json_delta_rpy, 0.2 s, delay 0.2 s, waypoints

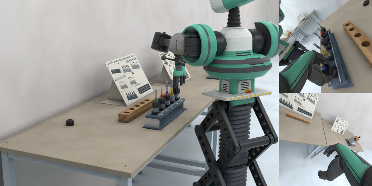R 357 -421 1061, 0 1 -100, 100 9 0, 58, tips 15 10 124, 24 83 125, 6 83 125, -10 40 66, -22 40 59. L 438 48 932, 1 0 -100, 80 -61 1, 38, tips 15 -19 125, 24 -71 126, 7 -72 126, -10 -43 56, -22 -42 51. Base. Camera -1479 1286 1473, 86 -45 -24, -46 -89 0

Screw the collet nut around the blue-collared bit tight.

{"right": {"position": {"x": -0.2, "y": 0.2, "z": 0.5}, "thumb": {"thumb_x": 0.1, "thumb_y": 0.1, "thumb_z": 0.0}, "index": {"index_x": 0.0, "index_y": -0.4, "index_z": -0.1}, "middle": {"middle_x": 0.0, "middle_y": 0.1, "middle_z": -0.1}, "ring": {"ring_x": -0.1, "ring_y": 0.9, "ring_z": -0.3}, "little": {"little_x": 0.2, "little_y": 0.0, "little_z": -0.3}}, "left": {"position": {"x": -0.4, "y": -0.4, "z": 0.1}, "rotation": {"roll": 0.0, "pitch": -0.1, "yaw": 40.2}, "grip": 0.51, "thumb": {"thumb_x": -0.1, "thumb_y": 5.3, "thumb_z": -0.1}, "index": {"index_x": -0.9, "index_y": -9.2, "index_z": 0.0}, "middle": {"middle_x": 0.0, "middle_y": -7.5, "middle_z": 0.0}, "ring": {"ring_x": 0.0, "ring_y": 2.0, "ring_z": 4.0}, "little": {"little_x": 1.0, "little_y": 2.0, "little_z": 2.0}}, "base": {"forward": 0.0, "left": 0.1, "turn_left": -0.1}}
